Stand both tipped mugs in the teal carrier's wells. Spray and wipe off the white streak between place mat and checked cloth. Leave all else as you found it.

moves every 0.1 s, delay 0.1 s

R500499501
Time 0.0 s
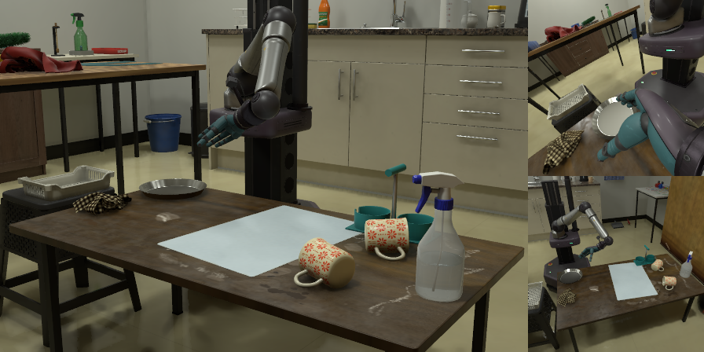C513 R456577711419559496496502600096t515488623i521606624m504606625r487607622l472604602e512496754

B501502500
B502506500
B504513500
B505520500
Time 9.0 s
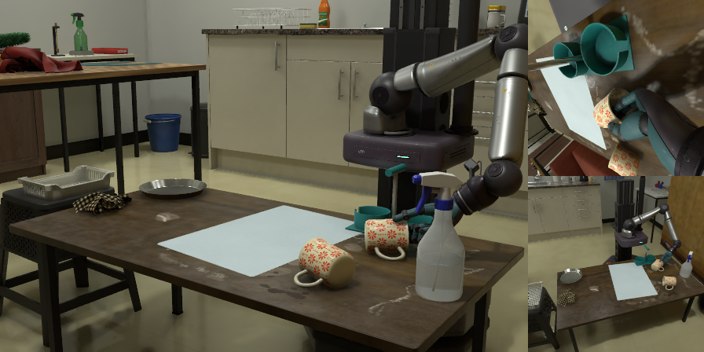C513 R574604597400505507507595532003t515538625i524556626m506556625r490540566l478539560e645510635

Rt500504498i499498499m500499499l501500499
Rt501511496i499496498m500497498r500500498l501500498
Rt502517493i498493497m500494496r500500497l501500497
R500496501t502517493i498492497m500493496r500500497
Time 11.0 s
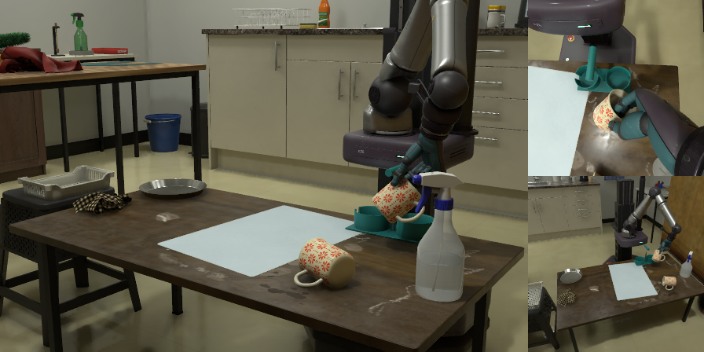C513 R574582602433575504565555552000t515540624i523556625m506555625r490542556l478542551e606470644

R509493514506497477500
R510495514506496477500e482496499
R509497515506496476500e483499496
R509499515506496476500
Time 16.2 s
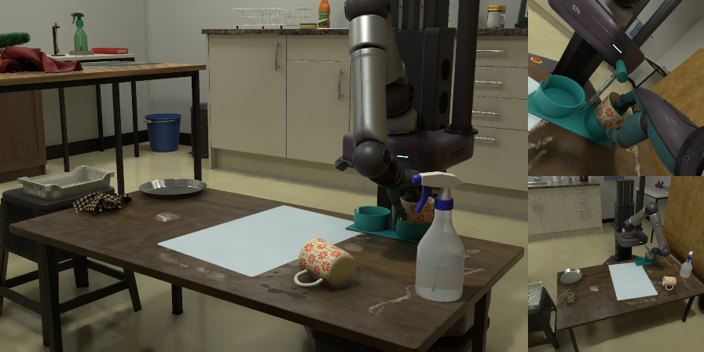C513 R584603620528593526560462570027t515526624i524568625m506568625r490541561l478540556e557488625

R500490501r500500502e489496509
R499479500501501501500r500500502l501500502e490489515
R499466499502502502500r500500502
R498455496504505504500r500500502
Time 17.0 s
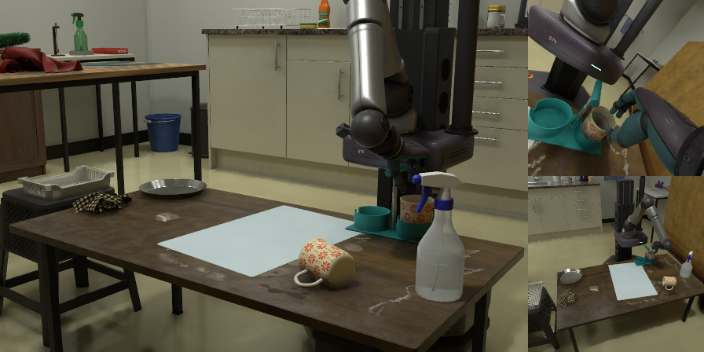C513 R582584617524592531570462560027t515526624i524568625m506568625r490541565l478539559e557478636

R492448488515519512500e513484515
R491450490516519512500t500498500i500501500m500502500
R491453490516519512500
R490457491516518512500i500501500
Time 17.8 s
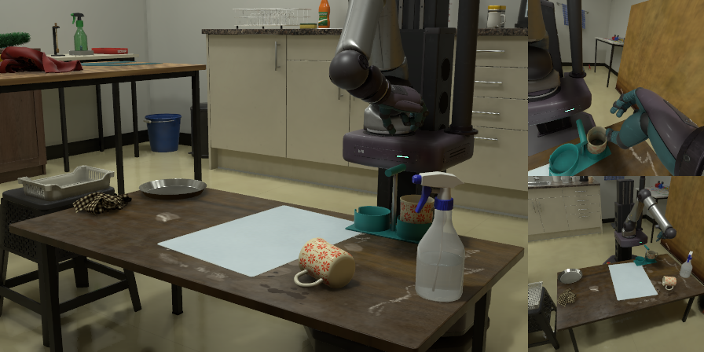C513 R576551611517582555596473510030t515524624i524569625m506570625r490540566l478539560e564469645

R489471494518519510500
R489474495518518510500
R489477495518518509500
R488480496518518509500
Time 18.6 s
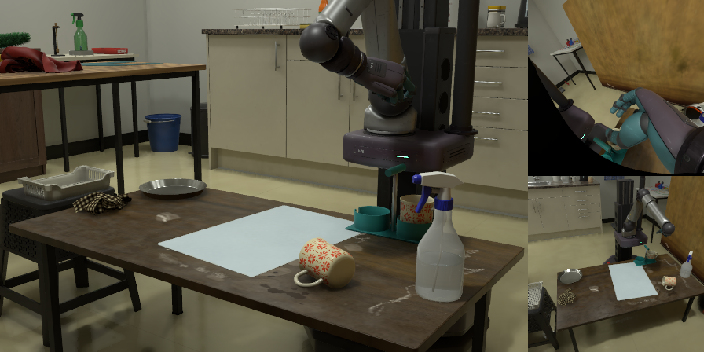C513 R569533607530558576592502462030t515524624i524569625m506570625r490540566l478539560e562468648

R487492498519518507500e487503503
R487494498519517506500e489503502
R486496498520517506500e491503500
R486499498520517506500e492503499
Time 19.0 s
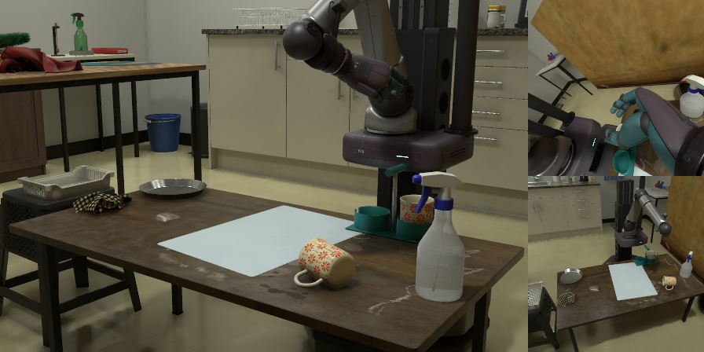C513 R565530606543543579581520445030t515524624i524569625m506570625r490540566l478539560e557469649

R486501499520518506500e494503498
R486503499520518505500
R485505499520518504500
R485507499520517504500
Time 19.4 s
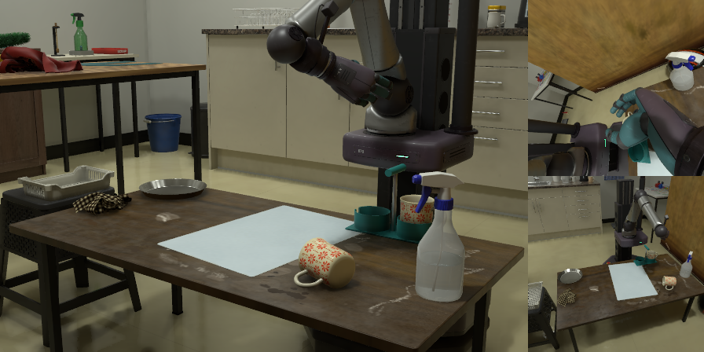C513 R560529605557527577567539437030t515524624i524569625m506570625r490540566l478539560e555470649

R485509499520517504500
R485511499521517503500e487506500
R485513499521517502500e485507501
R485515499521517502500
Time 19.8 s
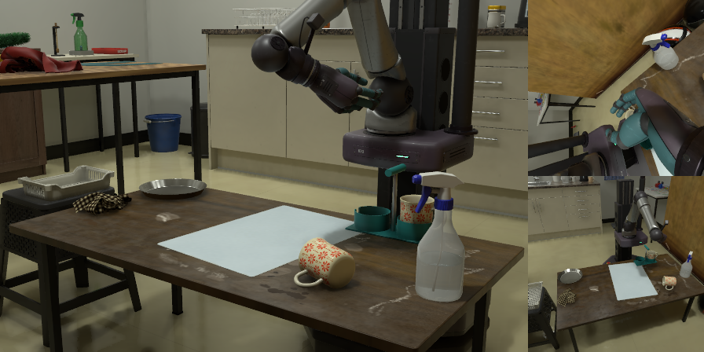C513 R556532604572512568551558436030t515524624i524569625m506570625r490540566l478539560e552472648

R485517499521517502500
R484518499521516502500
R484519498521516501500
R484521497521516501500
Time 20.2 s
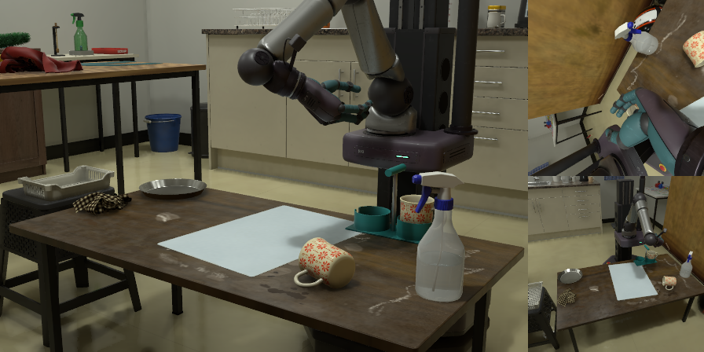C513 R551537603584497553538574444030t515524624i524569625m506570625r490540566l478539560e548474647

R484522497521517500500
R484524497521517500500
R484525497521517499500e484513495
R484527495521516499500e481514497
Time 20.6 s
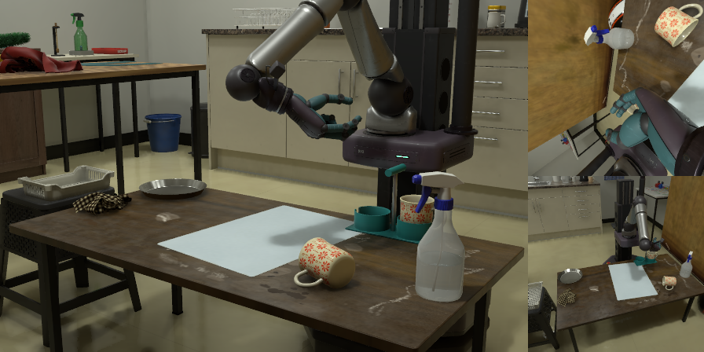C513 R546544601593486534528587459030t515524624i524569625m506570625r490540566l478539560e544478644

R483528495522516498500
R483529494522516498500
R484530493522516498500
R484531492521516497500
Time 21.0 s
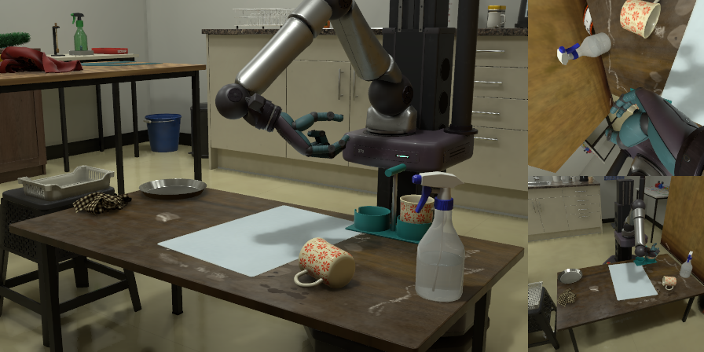C513 R540554598597478510524594477030t515524624i524569625m506570625r490540566l478539560e538483642

R483532491521516497500
R483533490521516496500
R483534489522516496500
R483535488522515495500
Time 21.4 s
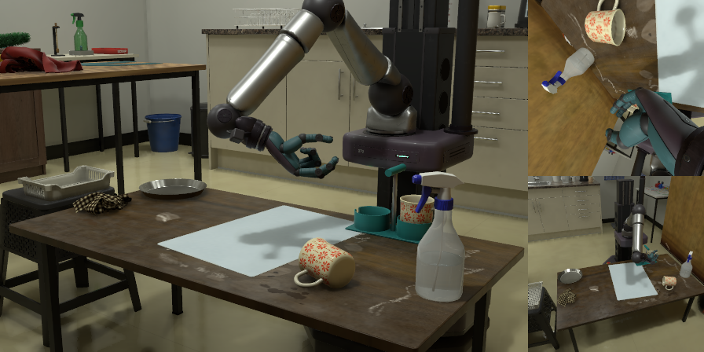C513 R534565594596475485525597498030t515524624i524569625m506570625r490540566l478539560e534491639

R482536487522515495500
R482537485521515494500
R482537483521516494500
R482538482521516493500
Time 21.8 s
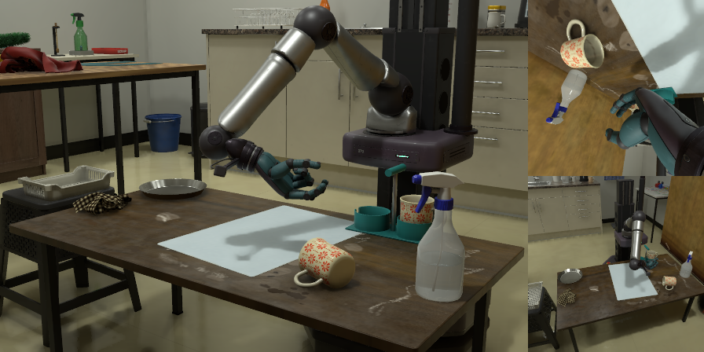C513 R528577588589476462533593518030t515524624i524569625m506570625r490540566l478539560e529501635

R482538480521516493500
R482539479521515493500e490539489
R482539478521515492500e492541489
R483538478521514492500e492540492
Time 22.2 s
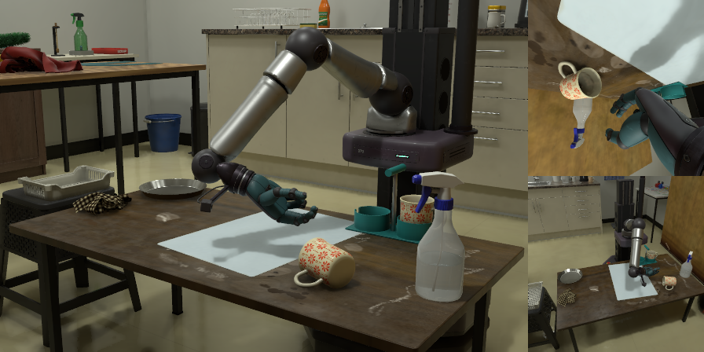C513 R521591580578481441545583533030t515524624i524569625m506570625r490540566l478539560e525513632

R484534479519513493500e493537494
R486527483515511494500
R490520488510508496500
R494512493506505497500
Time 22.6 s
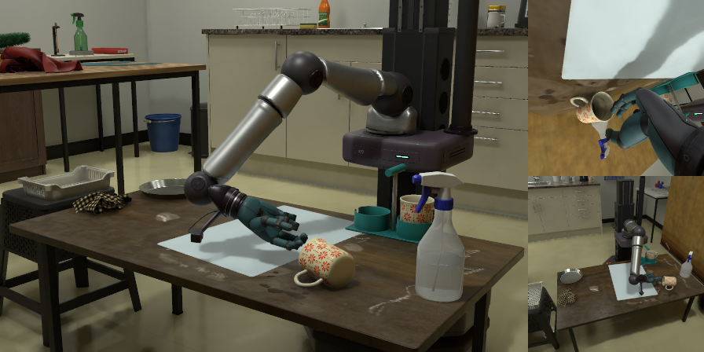C513 R514603572567490426557570543030t515524624i524569625m506570625r490540566l478539560e522526629

R498505497503503499500
hold
hold
hold
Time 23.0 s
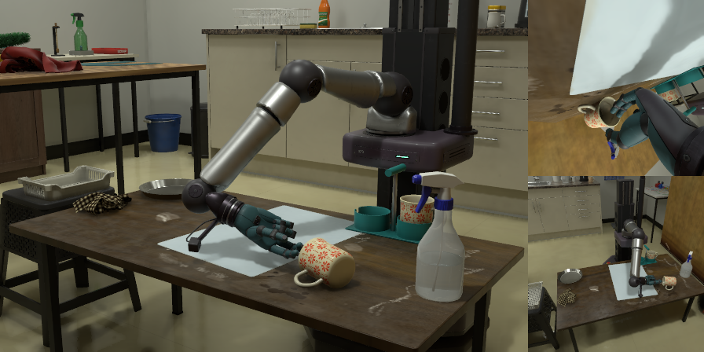C513 R513607570563492423561566544030t515524624i524569625m506570625r490540566l478539560e521529629

R503499497
R507499493
R512499487
R516499482
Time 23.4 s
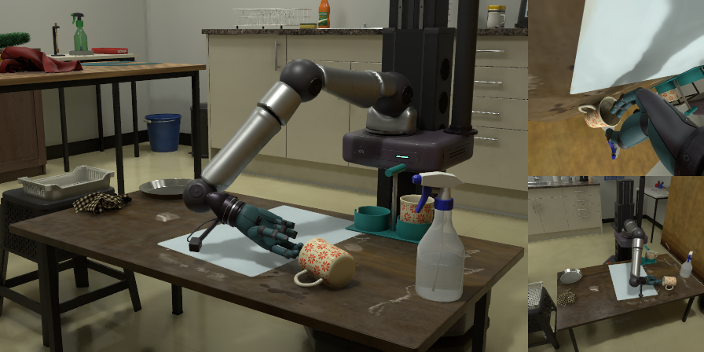C513 R514607569563493423561566543030t515524624i524569625m506570625r490540566l478539560e522529629

R518499479
R519499479500501500500t500504500i500495500m500495500
R516499483
R513499487t500504500i500495500m500495500
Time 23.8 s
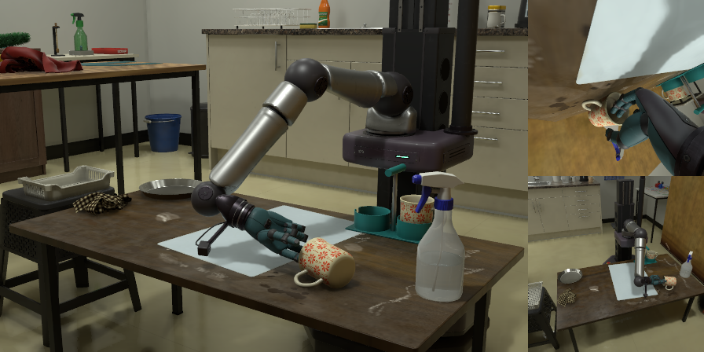C513 R519606563563492423561566543029t515525624i524568625m506569625r490540566l478539560e525528626

Rt500503500i500495500m500495500
R504499496t500503500i500495500m500495500
Rt500503500i500494500m500495500
Rt500503500i500494500m500495500
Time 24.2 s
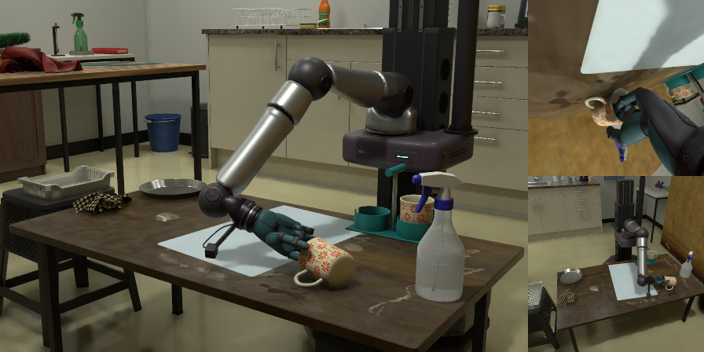C513 R522606559562492422562566543017t515529624i524561626m506562626r490540566l478539560e526527625

Rt499504500i500494500m500495500
Ri500494500m500495500
Rt500504501i500494500m500494500
Rt500504500m500500499
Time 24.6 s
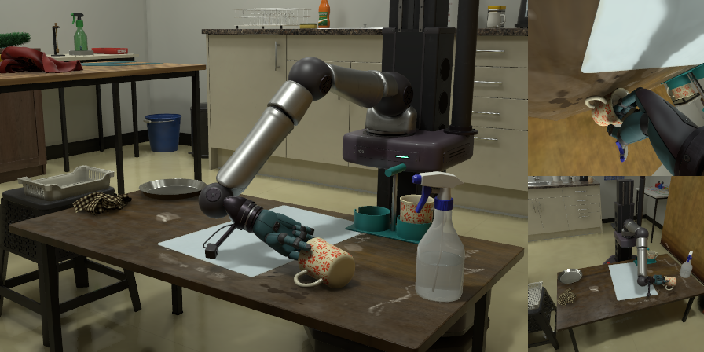C513 R523606559562493422562566543007t515533624i524555626m506556626r490540566l478539560e526527625

Rt500505500m500501499
Rt500504499i499496499m500497499
R500499501t501510497i498493498m500493498r500501498l501501498
Rr500500497
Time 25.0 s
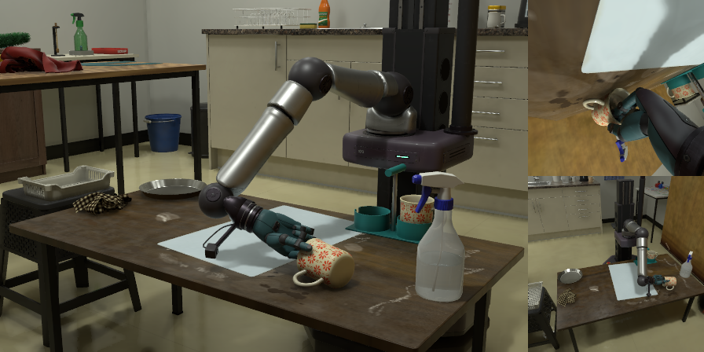C513 R523606559562492422562566543003t515535625i524551626m506555626r490540566l478539560e526527625

R500496501t501513495i498493497m500493497l501501497
R500489501r500500497
R501481505503501500500r500500497l501500498
R503473512508502501500t502514496i499497499m499494497r500500497l500500498
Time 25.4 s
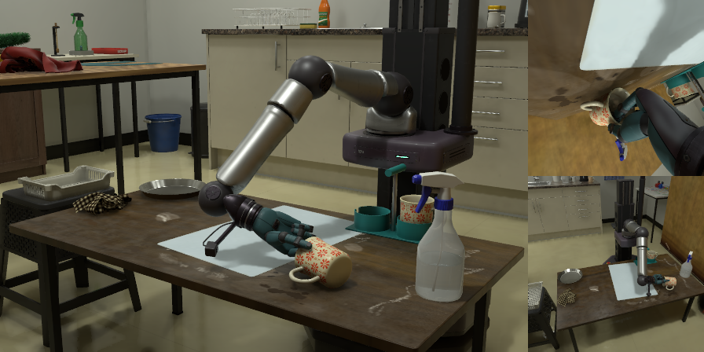C513 R522605559562493422562566543001t514535624i523547625m507554626r490540562l479540556e526527625

R506471522513503501500t504516495m498493496r500500497l500500498e516458501
R508474530518504501500t504517494m498492496l500500498
R510479536521504501500t504518493i499496498m499490495r500501497l500501498
R510482540522504502500t504518493i498494497l500501498
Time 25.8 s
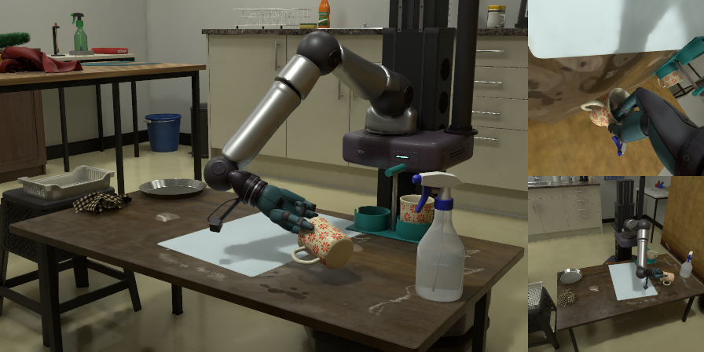C513 R524597567559507420563559551001t514536624i523549625m506554626r490540559l479540554e531513625

R510483542523505502500r500501498l500501498
R510483544523505502500t503517494r500501498
R510483545523505502500
R510483546523504501500t504518494i499496498r500501499l500501499e525470506
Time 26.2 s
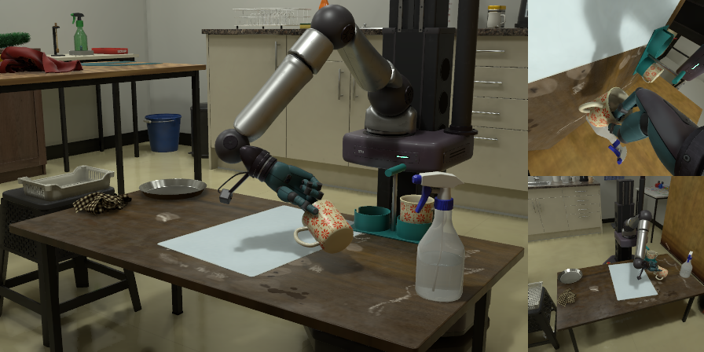C513 R528592581554530421565545561000t514536624i523548625m507554626r490541557l478541552e539499628

R511483547523504501500
R511484547523505501500m498489494r499502499
R512484547523505502500
R512486546524505502500
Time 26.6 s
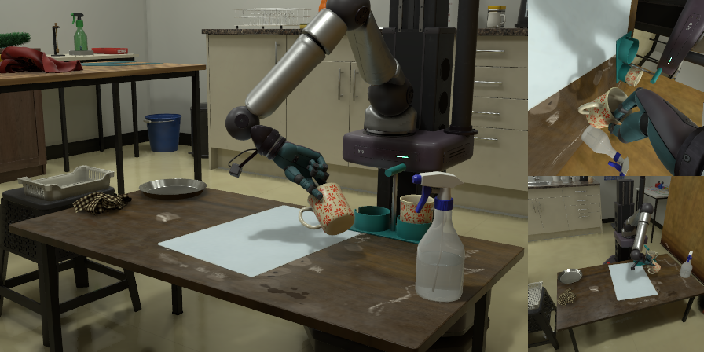C513 R531587597548551429568529567000t514536624i523548625m507554626r490543556l478542551e547488630

R514487545524504502500t505518494i499497499
R515488544524504501500
R516490542523505501500
R517492540523505501500
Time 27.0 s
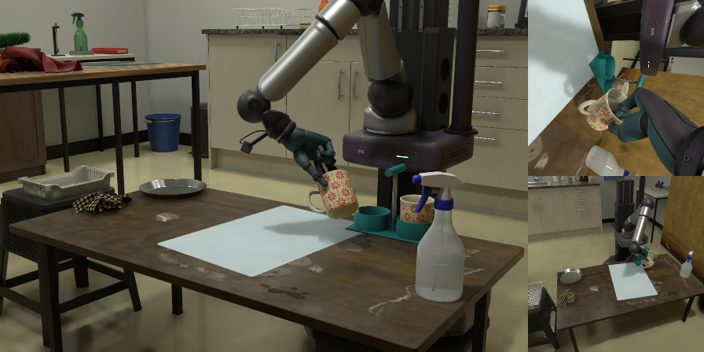C513 R536584613543570444572511569000t515537624i523549625m507554626r490543555l478542551e556481633

R518494537523505502500e522492499
R520495535523505502500
R522498531523505502500
R524500528524505501500
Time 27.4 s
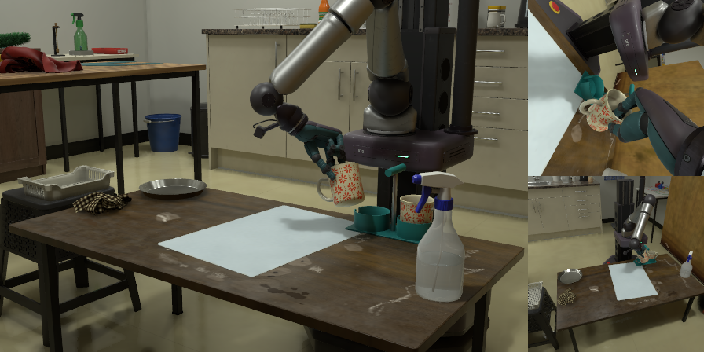C513 R542582626538584462576494564000t515537624i523550626m507554626r490543555l478542551e563477634

R526503524524505501500
R528506520523505501500i499494497m498488493
R528508516522505502500
R528510512521504502500
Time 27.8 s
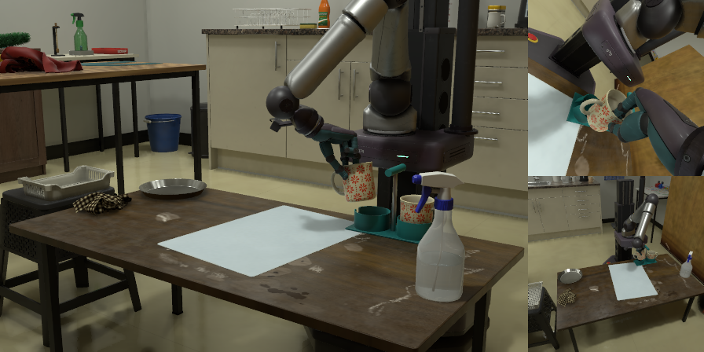C513 R551584635535592485580479556000t515536624i524550625m506553625r490543555l478542551e570477632

R524509509518504501500i498495498m500490494
R518507506514503500500
R511504504508502500500
hold
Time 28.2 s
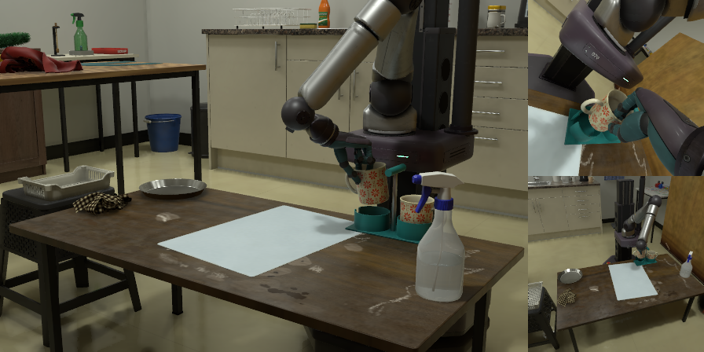C513 R559588638533594502583469547000t515536624i523549625m505553625r490543555l478542551e576480628

hold
hold
hold
R500500501500500502500
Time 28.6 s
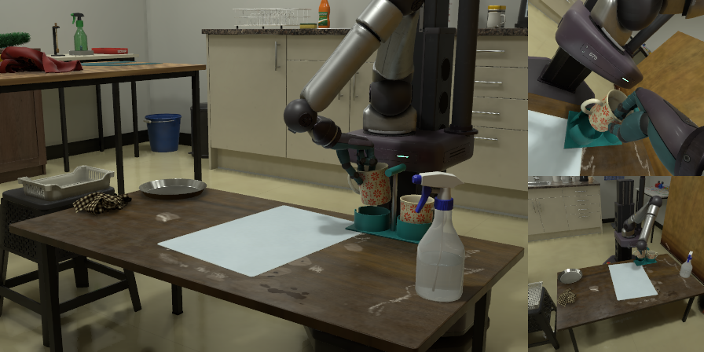C513 R560588639533594504583469546000t514536624i523549625m505553625r490543555l478542551e576480627

R501501502500501504500
R503502503499502509500
R504504504498502512500
R503508503498502511500
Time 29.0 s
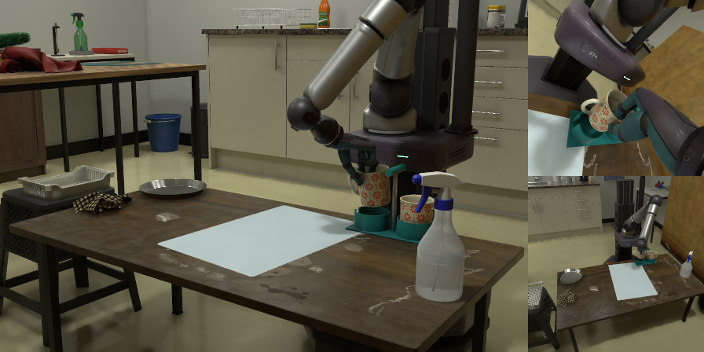C513 R560589639527596503586475545000t515536624i523549625m505553625r490543555l478542551e578479628

R502511503499502508500
R501516502
R500519501
R500521501
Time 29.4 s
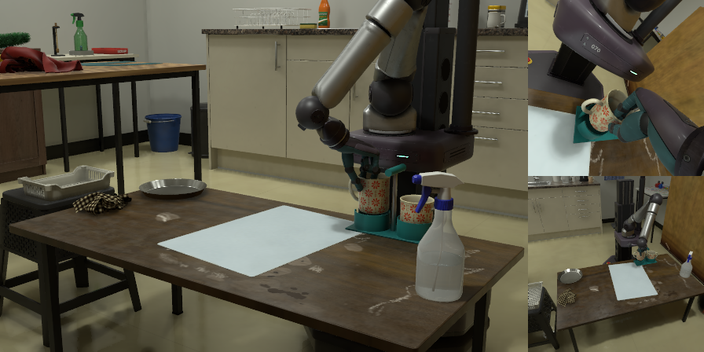C513 R561594640518598501589483543000t515536624i523549625m505552625r490543555l478542551e582478629

R500521501
R500519501
R500516501
Rt503518494
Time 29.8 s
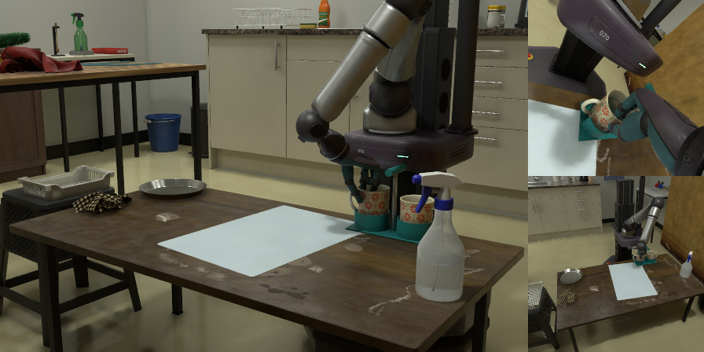C513 R561601640518598502589483543000t515536624i523549625m505552625r490543555l478542551e580483624

R500504501
hold
R500500501
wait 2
R500500501499500501500t502509497i500498499m500495497
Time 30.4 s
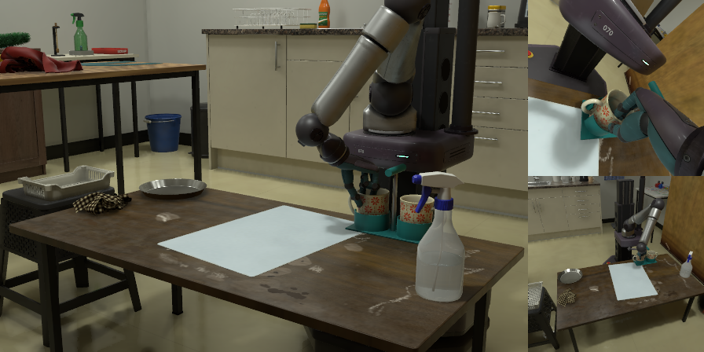C513 R561603640518598501589483543000t514536624i523549625m505552625r490543555l478542551e579485622

R500499501t499500500i500501500m500499500
Rt500498500i500503501m500502500
Rt500496500i501507502m500504500
Rt501491500i501515501m500511500r500499502l500499501
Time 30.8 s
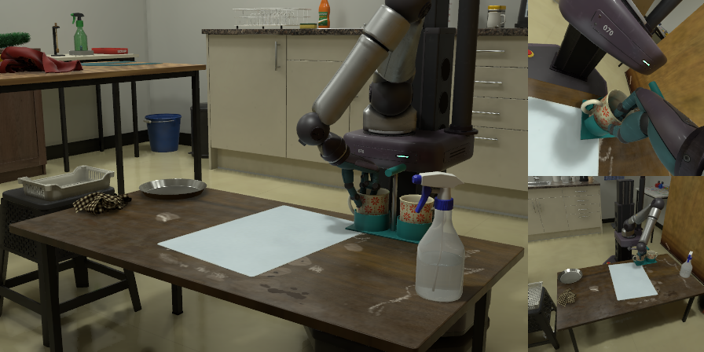C513 R561603640517599501589484543004t514533625i523550626m505554625r490543555l478542551e579484623

Rt501489499i500517499m500513500r501496504l501498505
Rt501495499i499513499m501510500r500499505l500499503
Rt501500500i500507499m501504500r500499503l501498505
Ri500501500r500501505l501499504
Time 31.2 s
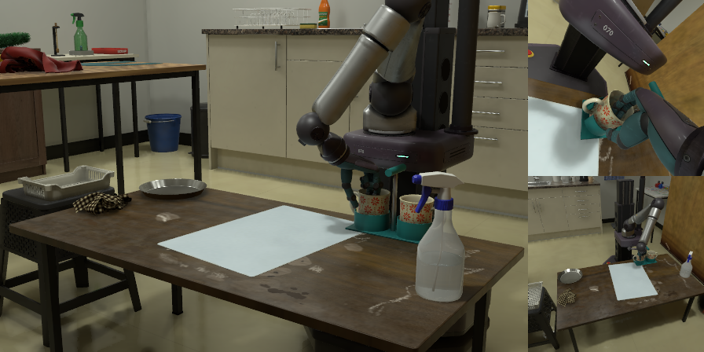C513 R561602640517599501589484543027t515525624i523567626m505567625r490541560l478540554e579484623

Rl501499504
R500496500t500501500
R500491500r500500502l500500502
R500480501500500499500
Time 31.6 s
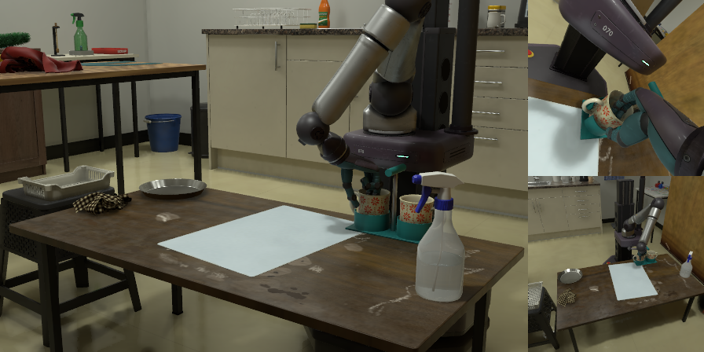C513 R561602640517599501589484543025t515527624i523567626m506566625r490541564l479539559e579484623

R500468502499500498500
R501457503496500496500r500499501
R503449505490500494500
R505447505485501492500t500488500i500512500m500512500
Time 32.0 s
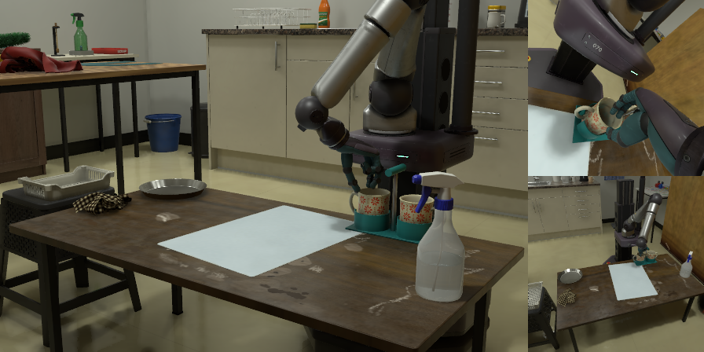C513 R561591640520598498588483544025t515527624i523567626m506566625r490541566l478539560e581477630

R506449503481501491500t500476500i500524500m500522501
R507454498480502490500t500474500i500526500m500523501
R507460492480502490500m500517500
R508467485479502491500
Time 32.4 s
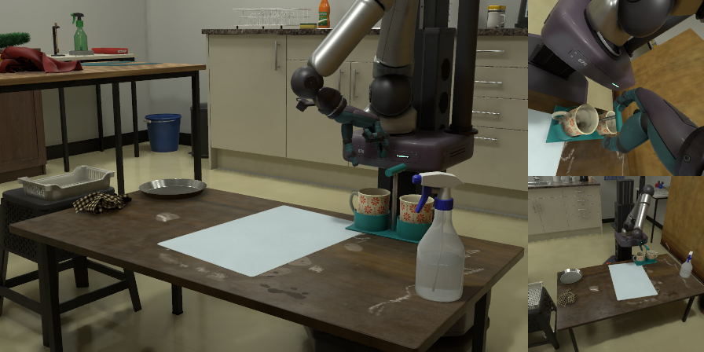C513 R563573639529593477587484546071t515504625i523591626m506588626r490540566l479539560e581464648

R509473479479503492500
R510479473478504492500
R510485468478504492500
R510490463478505493500
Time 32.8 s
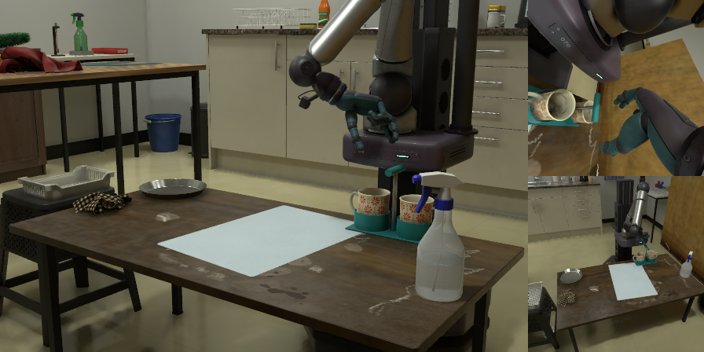C513 R567564631537581453588487547080t515499624i523594626m506594625r490540566l479539560e581460658

R511495459479506494500e498505489
R511499456479507495500e498507483
R512503453478507495500
R512507450478508496500
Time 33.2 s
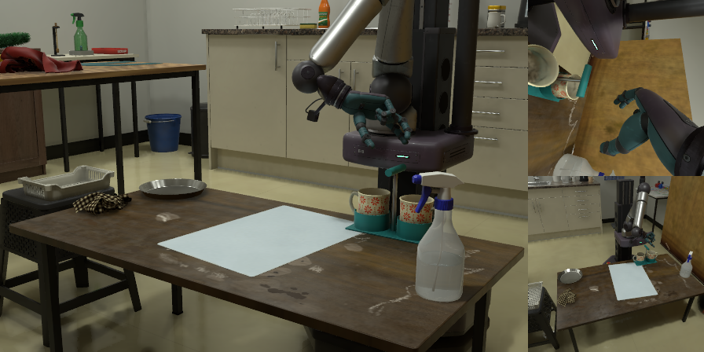C513 R571562615538563433590492543080t515499624i523594626m506594625r490540566l479539560e580461656

R512510447478509497500
R512513446479510497500
R512515445479511498500
R512516445480511498500e497524464
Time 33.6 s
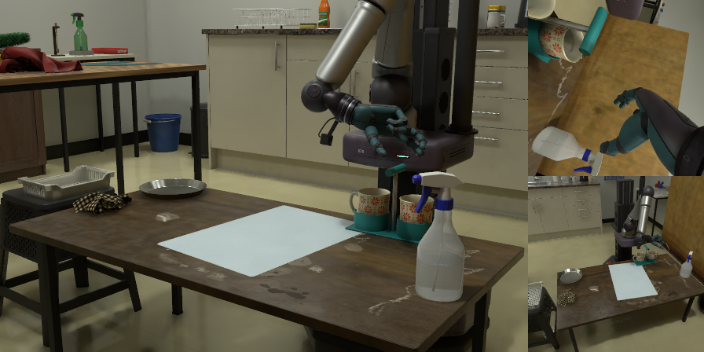C513 R574564596532543415594499535080t515499624i523595626m506594625r490540566l479539560e578466646

R512517446480512499500
R511517448481513500500
R511516450481515500500
R510514454482515501500
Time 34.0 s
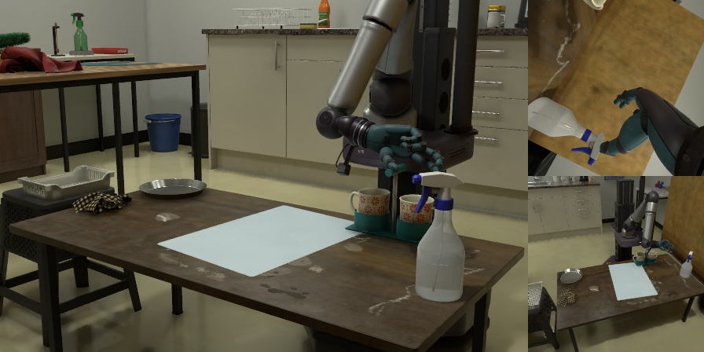C513 R578569577520521404598504521080t515499624i523595626m506594625r490540566l479539560e577474635

R509511460484514501500e504523474
R507508469487512501500
R505506479491509501500
R503503488494506500500
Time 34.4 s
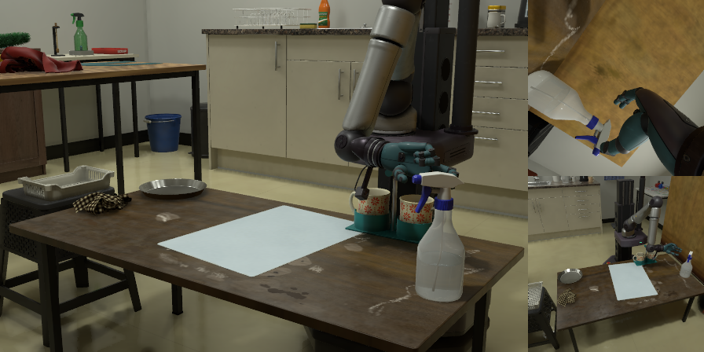C513 R580572563504504400600508504080t515499624i523595626m506594625r490540566l479539560e577481626

hold
hold
hold
hold
R497500495500499500500
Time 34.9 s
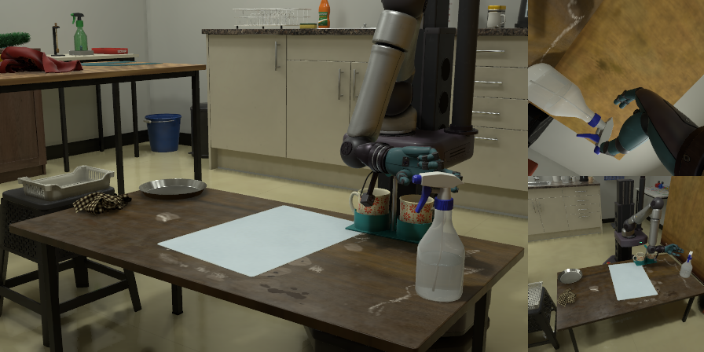C513 R580573561500500400600508500080t515499624i523595626m506594625r490540566l479539560e578484624

R495499488500497501500
R493499478500495501500
R493499470500494500500e497510492
R495499467500495500500e499512491
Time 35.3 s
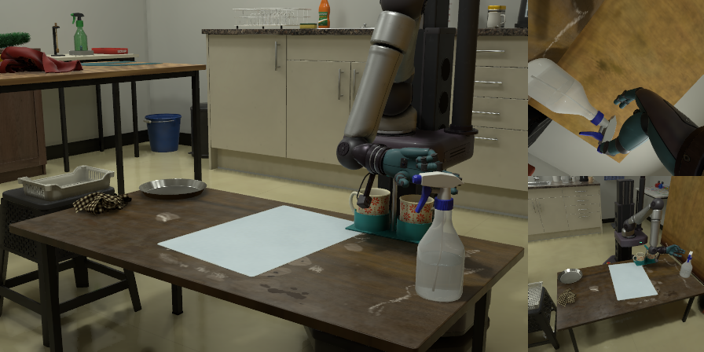C513 R579573556504500400600508504080t515499624i523595626m506594625r490540566l479539560e577485623

R498499467t500505500i500496500m500495500e502511492
R501498472
R502499479t500505500m500495500
R501499488t500505500i500496500m500495500
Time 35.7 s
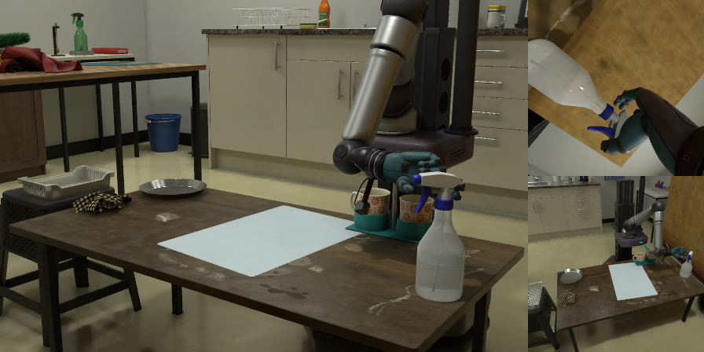C513 R578573544507500400599508507072t515503624i523591626m506590625r490540566l479539560e577488620

R500499495t500505500m500495500
R500499499t500505500i500496500m500495500
Rt500504500i500496500m500495500
Rt500504500i500496500m500495500
